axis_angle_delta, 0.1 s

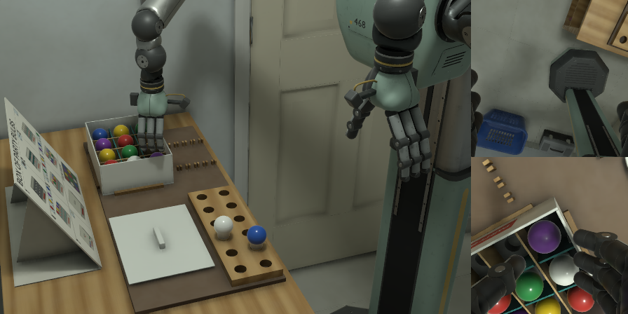R 460 -438 138, 1 0 -100, 62 79 1, 45, tips 0 -32 145, 23 31 146, 0 31 147, -23 31 146. L 396 295 447, 0 0 -100, 0 -100 0, 126, tips 0 76 145, 23 -74 147, 0 -74 147, -23 -74 147. Base. Camera 1145 987 1014, -47 -72 -51, -84 55 0

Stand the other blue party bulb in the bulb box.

right position: -0.6 5.4 0.1; rotation: 0.20 0.12 -0.97 2.5; gripper: 4.6; thumb: 0.0 -0.1 0.0; index: 0.0 0.0 0.0; middle: 0.0 0.0 0.0; ring: 0.0 0.0 0.0
left position: 0.0 0.0 0.0
base: 0.0 0.0 0.0
